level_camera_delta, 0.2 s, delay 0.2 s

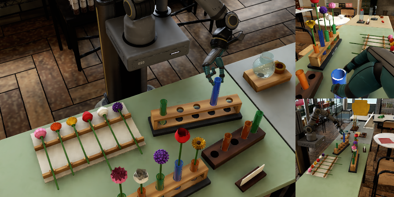R 239 910 872, 28 70 -66, -92 -2 -40, 11, tips 13 23 105, 13 55 106, 6 37 55. Base. Camera 1102, 0 75 66, 100 0 0

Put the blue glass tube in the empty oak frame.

R500536500500500500489t501504500i500496500m500500500 B500500500
